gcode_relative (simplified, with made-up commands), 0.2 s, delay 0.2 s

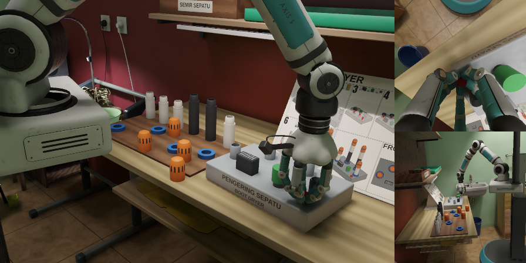R 534 -224 843, 0 1 -100, 95 33 0, 14, tips 0 -13 146, 15 -5 145, 10 14 146, -9 12 146, -12 -3 145. Base. Camera -1 -692 1254, 47 80 -37, 87 -50 1

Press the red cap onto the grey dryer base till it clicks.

G91 G1 X-0.2 Y0.7 Z0.1 A0.0 B0.0 C0.0 S28.3
